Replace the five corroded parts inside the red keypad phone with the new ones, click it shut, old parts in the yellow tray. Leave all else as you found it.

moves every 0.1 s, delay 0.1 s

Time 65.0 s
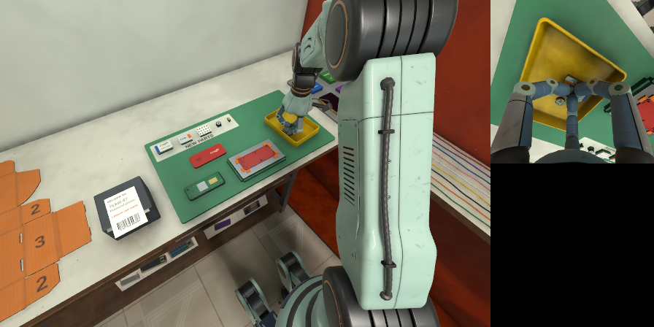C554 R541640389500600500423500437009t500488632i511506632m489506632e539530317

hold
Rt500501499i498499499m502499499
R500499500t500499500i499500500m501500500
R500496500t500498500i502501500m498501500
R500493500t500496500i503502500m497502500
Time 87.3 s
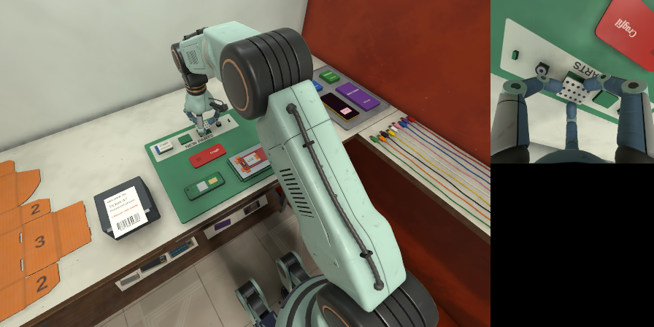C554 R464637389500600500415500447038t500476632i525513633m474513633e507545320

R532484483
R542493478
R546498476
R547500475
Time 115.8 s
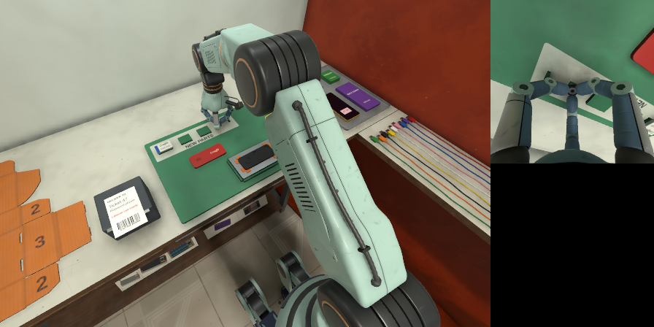C554 R475642397500600500416500446013t500485632i513507632m488507632e511548324

R500489500
R501484498
R506480491
R512479481
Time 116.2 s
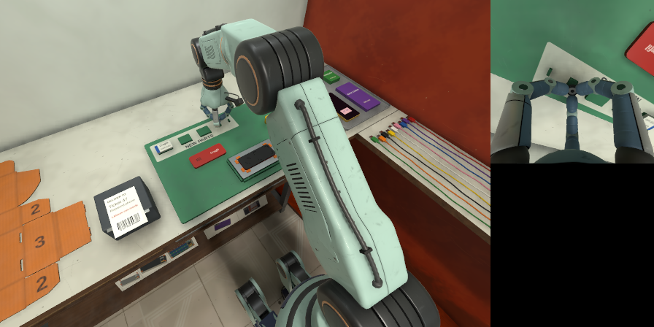C554 R475637396500600500416500446013t500485632i513507632m488507632e512546323

R518487471
R522496464
R524499460
R525499459
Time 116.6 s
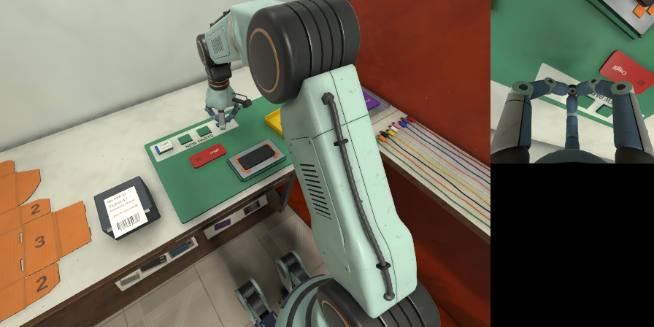C554 R482632385500600501416500446013t500485632i513507632m488507632e517533313

R524500460
R524500461
R523500462
R521500465
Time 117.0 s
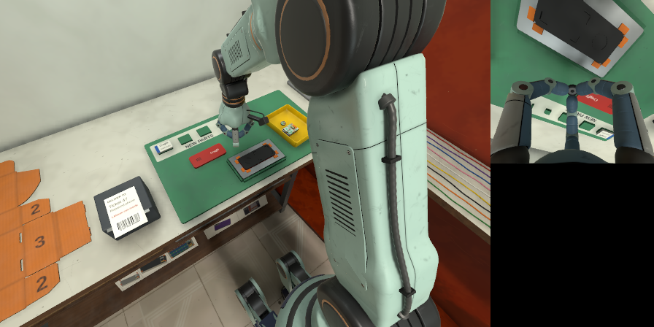C554 R494632367500600501416500446013t500485632i513507632m488507632e524521300

R518504471
R513509479
R507511488
R502509496
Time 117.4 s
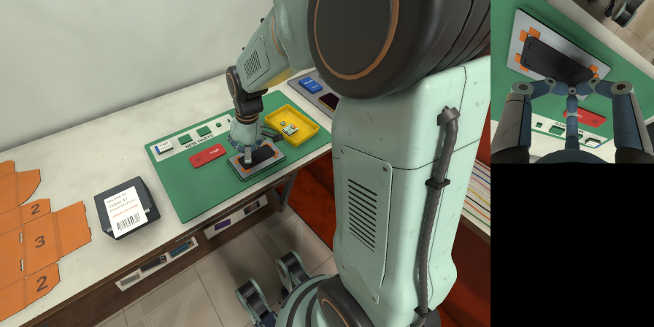C554 R501634354500600501416500446013t500485632i513507632m488507632e528515292

R500505499
hold
hold
R500500501
hold
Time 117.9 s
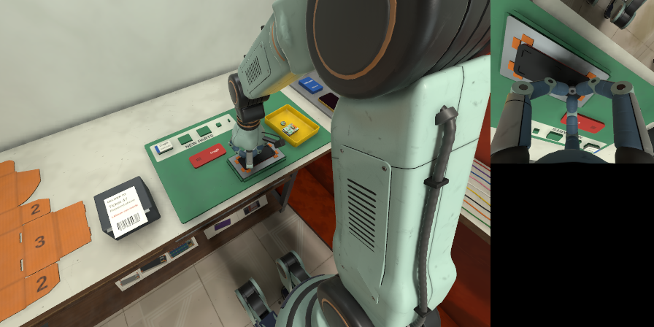C554 R502636353500600500416500446013t500485632i513507632m488507632e527516293

hold
hold
R500503500
R500506500
R500506501
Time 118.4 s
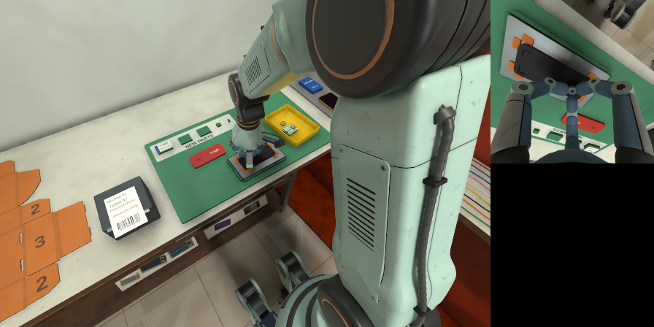C554 R502637353500600500416500446013t500485632i513507632m488507632e527516293

R500505500
hold
hold
hold
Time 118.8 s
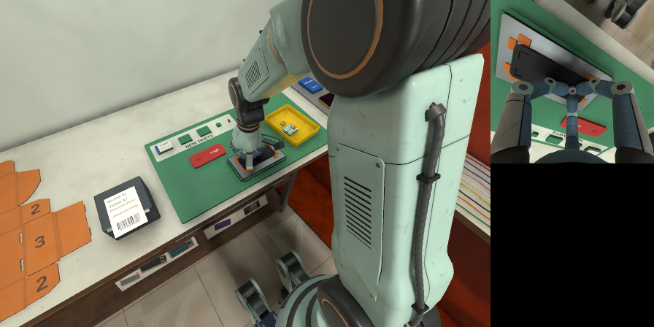C554 R502638353500600500416500446013t500485632i513508632m488507632e527517294

Rt500502499i497498498m504497497
Rt500501500i499499499m501499499
Rt500499500i501501500m499501500
Rt500497500i503502500m497502500
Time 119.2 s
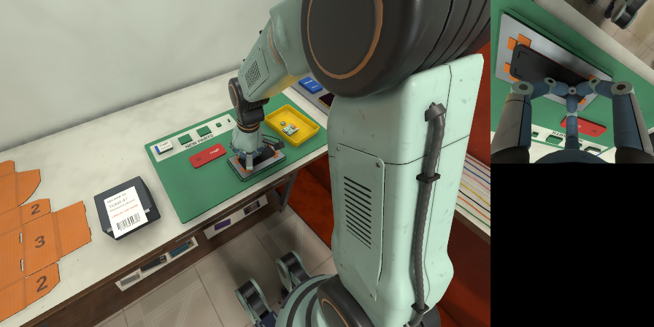C554 R502639353500600500416500446013t500485632i513508632m488506632e527517294

Rt500494500i505503500m495503500
Rt500485501i512507500m487508500
hold
Ri508504501
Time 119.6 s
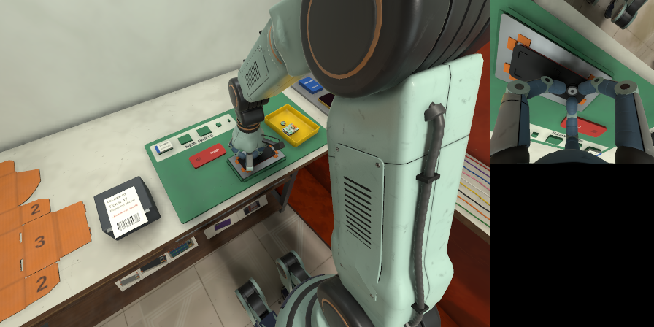C554 R502639353500600500416500446025t500478633i518511632m483510632e527517294

Rt500498500
Rt500500499
hold
R500497500
R500493501
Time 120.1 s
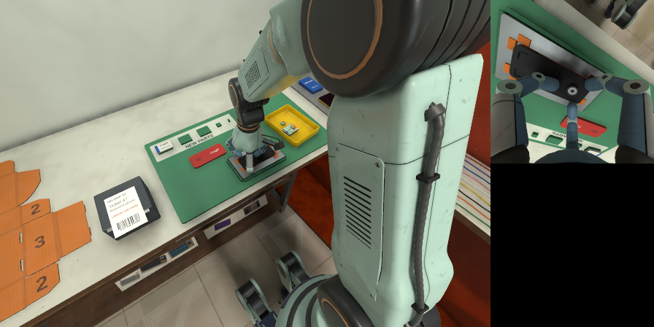C554 R502639353500600500416500446043t500470632i525515633m474515632e527517294

R497487501
R492484502
R479487505
R466493509
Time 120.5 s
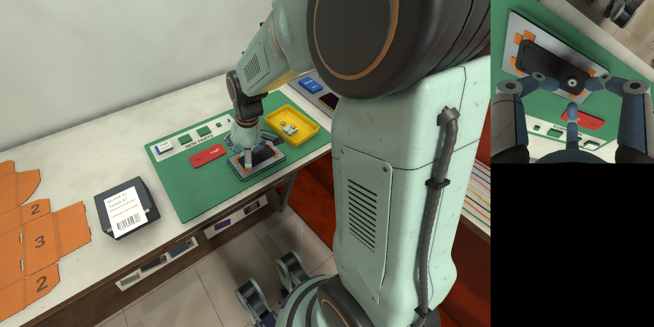C554 R500634353500600500416500446043t500470632i525515633m474515632e527515292

R457498512
R454500512
R452500512
R453500513
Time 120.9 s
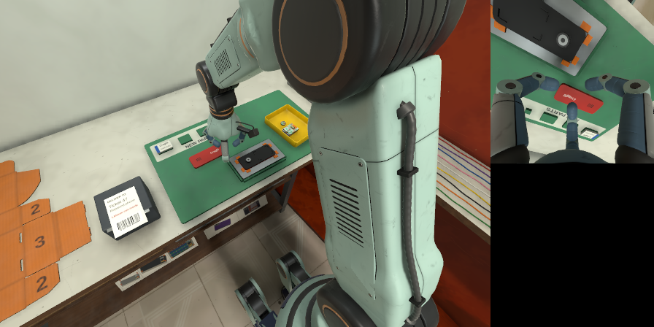C554 R483632358500600500416500446043t500470632i525515633m474515632e521520297

R452500513
R453501512
R453501512
R453500513
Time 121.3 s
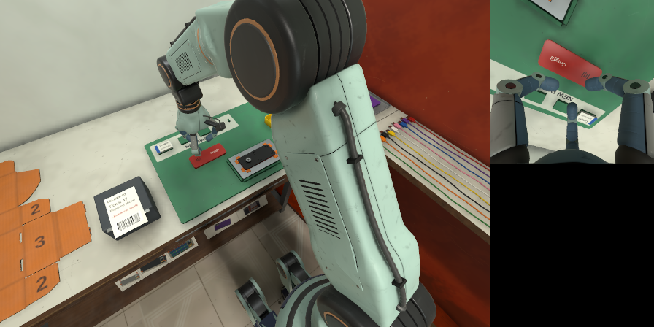C554 R462632363501600500416500446043t500470632i525515633m474515632e510529304

R454500512
R457501511
R464504510500501501500
R474507507
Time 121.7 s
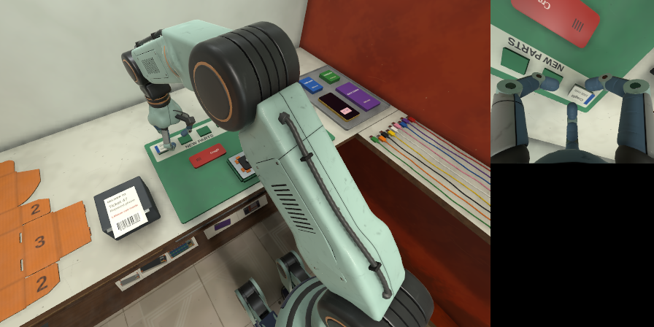C554 R442632369501600500416500446043t500470632i525515633m474515632e499541310

R485509504
R494508502
R498505501
hold
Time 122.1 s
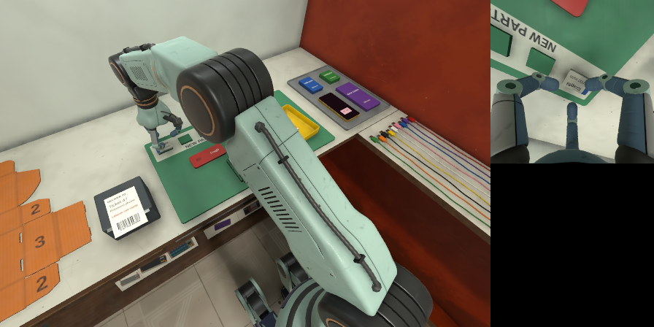C554 R434635371500600500415500447043t500470632i525515633m474515632e494549312

hold
hold
hold
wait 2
R500504499
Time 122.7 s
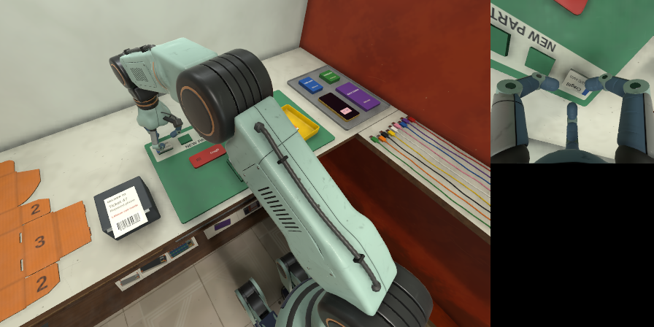C554 R434635371500600500415500447043t500470632i525515633m474515632e493549313

R501509498
R500512497
R500512498
R500509499
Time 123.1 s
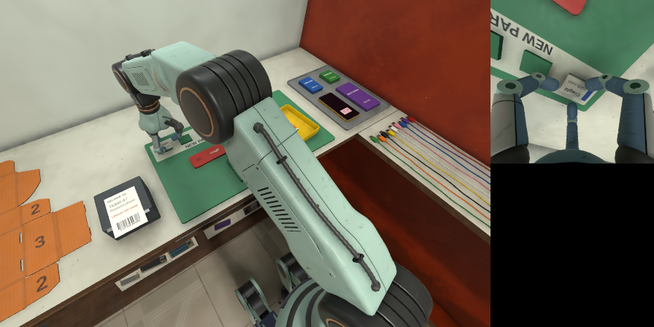C554 R434639370500600500415500447043t500470632i525515633m474515632e493549313

R500505500
R500502500
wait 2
Rt500506501i495498500m509495501
hold
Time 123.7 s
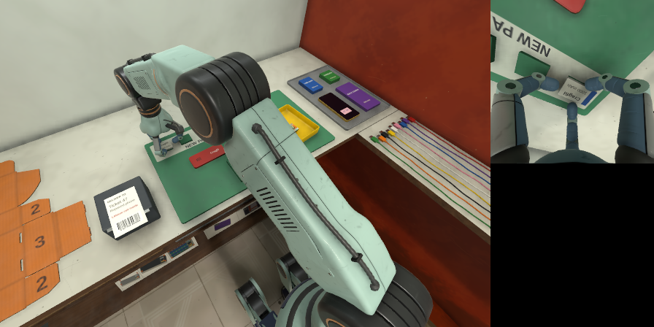C554 R434641370500600500415500447043t500470632i525515633m474515632e493550313

Rt500505500i495497500m504498500
Rt500504500i499500499m500501499
hold
Rt500503500
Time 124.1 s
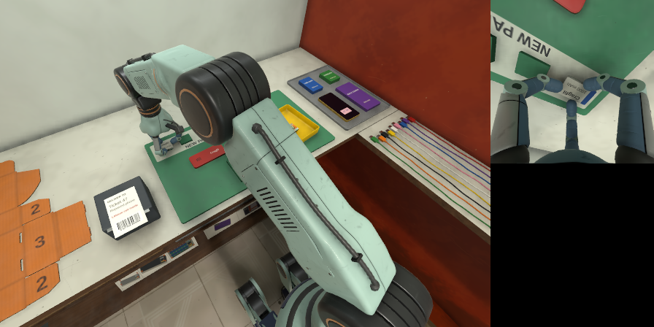C554 R434641370500600500415500447035t500476633i524513634m477512634e493550313

Rt500499499i497499499m503499499
Rt500500498i494497497m506497497
Rt500501498i493496497m508496496
hold
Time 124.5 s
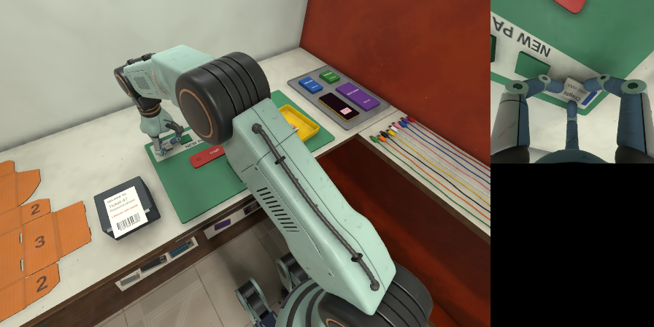C554 R434641370500600500415500447034t500477632i524513633m477512633e493550313

hold
hold
R500499500
R500496500
R500490500
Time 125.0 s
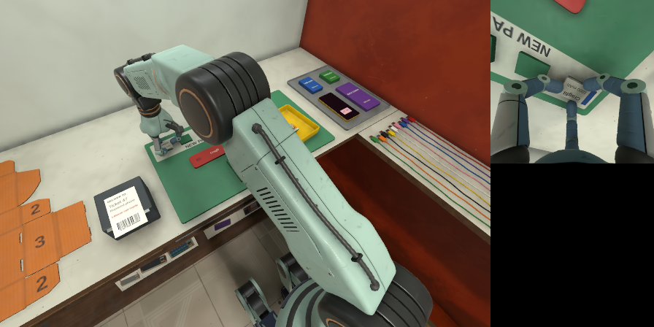C554 R434641370500600500415500447034t500477632i524512633m477512633e493550313

R501484500
R509482499
R522482498
R536485497
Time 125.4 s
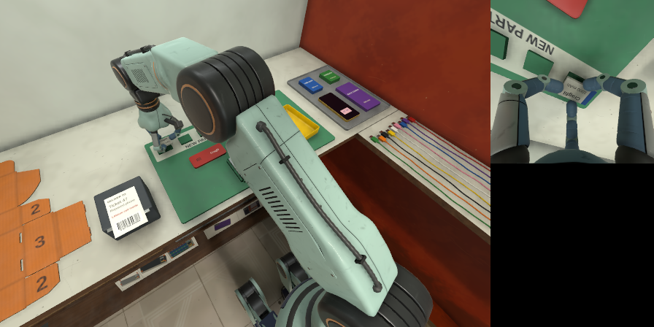C554 R435635370500600500415500447034t500477632i524512633m477512633e495547312

R546493496
R551498494
R553499494
R552499495
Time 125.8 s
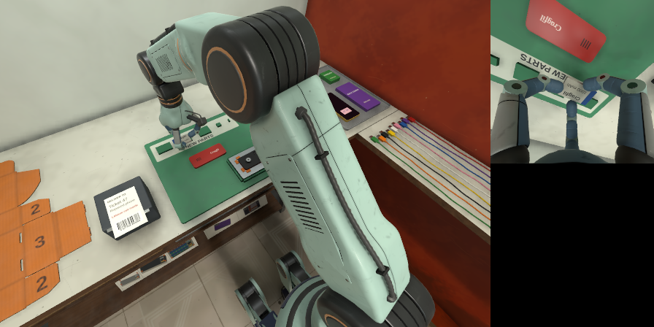C554 R454632368499600500415499447034t500477632i524512633m477512633e506534307

R552500495
R553500495
R552500495
R552500495
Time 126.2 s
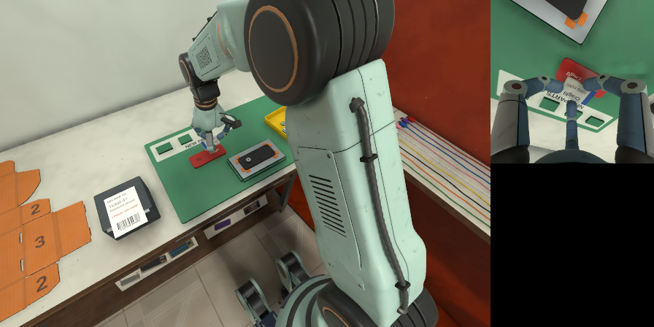C554 R477632366499600500415499447034t500477632i524512633m477512633e517524303

R551499495
R551499495
R548500495
R544502495
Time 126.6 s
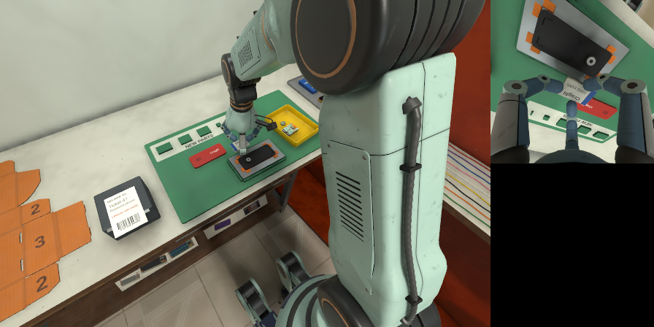C554 R500631363499600500415499447034t500477632i524512633m477512633e526518298

R534506496
R521509498
R510510499
R503508500
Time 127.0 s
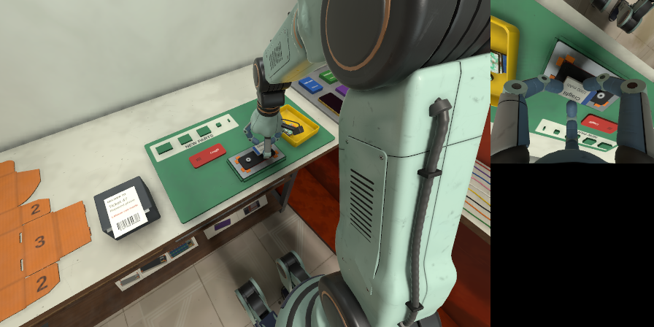C554 R515634362499600500415499447034t500477632i524512633m477512633e531517296

R501504500
hold
hold
hold
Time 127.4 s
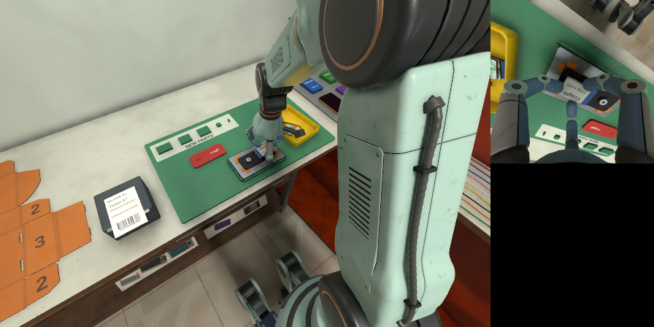C554 R516636362500600500415500447034t500477632i524512633m477512633e531517297

hold
hold
Ri492498497m507497497
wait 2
R500502501
R499504501i492497496
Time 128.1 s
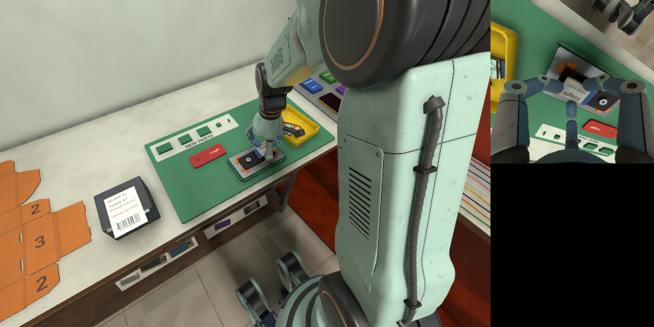C554 R516636362500600500415500447034t500477632i523513633m477512633e531517297

R499505500
R500505500
R500503500
hold
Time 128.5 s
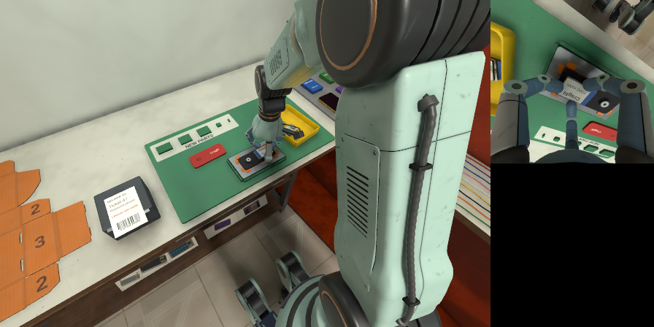C554 R516638362500600500415500447034t500477632i523512633m477511633e530518298

hold
Rt500501500i496499498m504499498
Rt500499501i500501500m500501500
Rt500496501i502502500m498502500
Rt500494500i504503500m496503500
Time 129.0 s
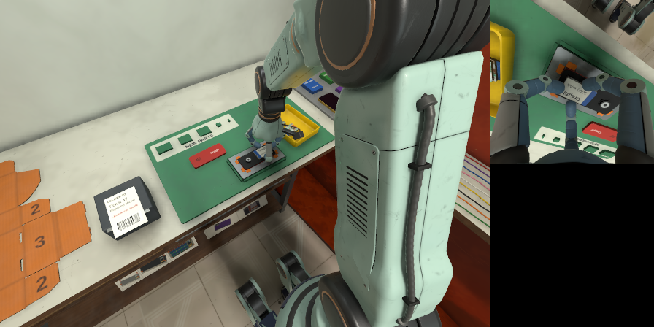C554 R516638362500600500415500447033t500478632i524512633m477511633e530518299

Rt500494500
Rt500496500i502502500m497502500
Rt500497501i500501500m499502500
hold
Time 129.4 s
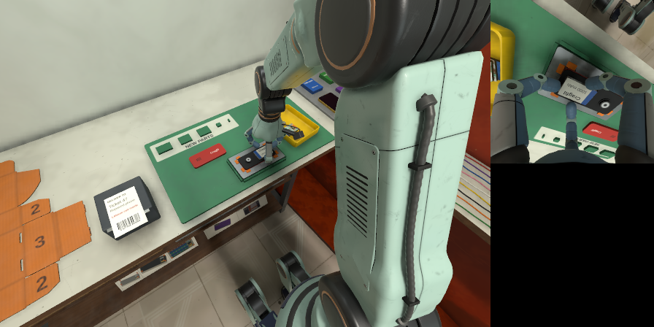C554 R516638362500600500415500447043t500472632i527514633m473514633e530518299

R500498500
R500495500t500499500m501501499
R500492500i499500500
R500490500
R500492500
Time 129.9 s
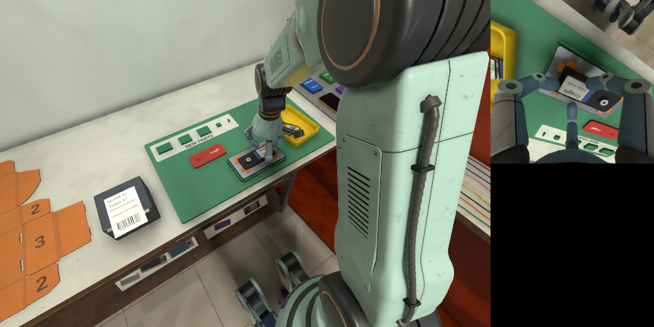C554 R516636362500600500415500447044t500470632i527515633m474515633e531517297

hold
hold
hold
R499497500t500496504i509506510m491505510
R497495500t500492509
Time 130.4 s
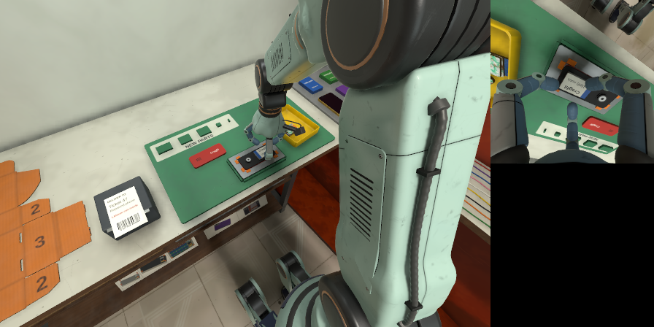C554 R516634362500600500415500447044t500470632i526515633m474515632e531517296

R491494501t500490509m492504508
R483494502
R473496504500499500500
R464499505
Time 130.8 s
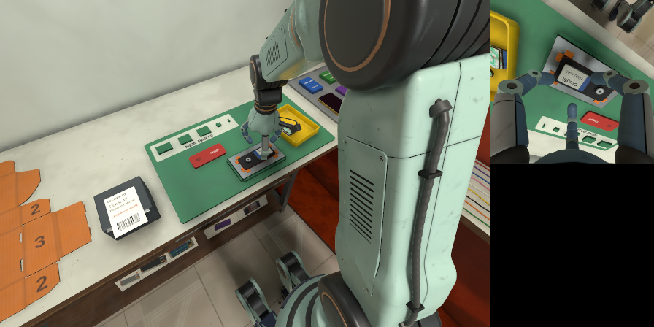C554 R512632362500600500415500447064t500460642i535521643m465520642e530516296

R458501505
R455501506
R455500506
R458501505
